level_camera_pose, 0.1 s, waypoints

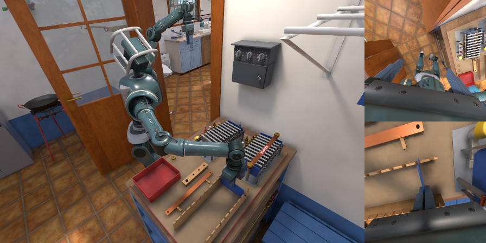R 166 700 484, 0 100 0, 73 0 68, 2. L 29 235 1233, 0 100 0, 14 0 -99, 110. Base. Camera 1683, -5 57 82, 100 9 0
R542675371500600500573500568002 L507559558500600500514500401110 B500500500

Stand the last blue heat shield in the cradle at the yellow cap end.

R542670371500600500573500568000 B499500500
